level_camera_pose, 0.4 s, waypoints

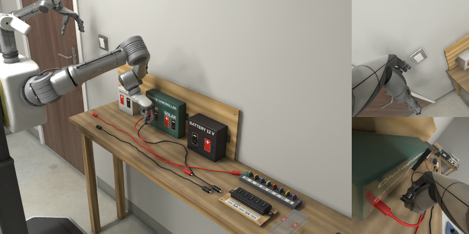R -134 923 1780, 2 100 3, 79 0 -61, 9, tips 17 38 134, 25 63 136, 6 63 135, -11 46 60. L -580 581 2202, 0 100 0, -73 0 -69, 104, tips 9 10 133, 25 -112 135, 6 -113 135, -11 -113 131. Base. Camera 1859, 0 45 89, 100 -1 0
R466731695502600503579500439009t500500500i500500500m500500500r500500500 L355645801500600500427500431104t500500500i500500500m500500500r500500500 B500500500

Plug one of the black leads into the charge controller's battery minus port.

R470732700502600503574500433000t500526489i498485494m500490495r500499501
